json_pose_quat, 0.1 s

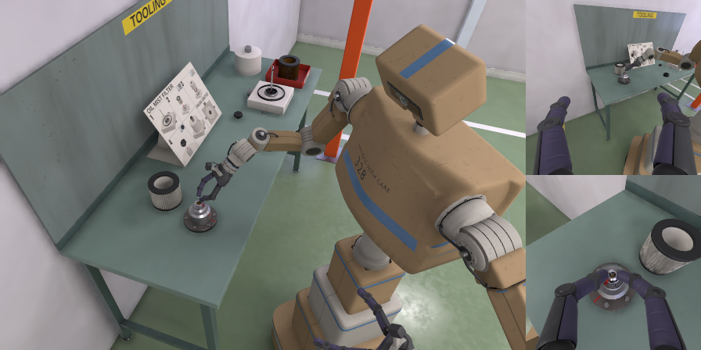R 493 -392 983, 72 5 -70, 7 -100 0, 11, tips 0 -15 145, 0 12 146. L 325 277 1260, 40 -87 -28, -90 -43 6, 126, tips 0 75 146, 0 -74 147. Base. Camera 623 541 2032, -26 -65 -71, -94 34 3
{"right": {"position": [0.493, -0.392, 0.983], "rotation": [0.013, -0.920, -0.034, -0.390], "gripper": 0.011, "thumb": [0.000, -0.015, 0.145], "index": [0.000, 0.012, 0.146]}, "left": {"position": [0.325, 0.277, 1.260], "rotation": [0.339, 0.687, -0.411, 0.494], "gripper": 0.126, "thumb": [0.000, 0.075, 0.146], "index": [0.000, -0.074, 0.147]}, "base": [0.000, 0.000, 0.000]}

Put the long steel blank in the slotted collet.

{"right": {"position": [0.502, -0.392, 0.974], "rotation": [0.012, -0.920, -0.034, -0.391], "gripper": 0.000, "thumb": [0.000, 0.003, 0.137], "index": [0.000, -0.014, 0.132]}, "left": {"rotation": [0.339, 0.686, -0.412, 0.494]}}
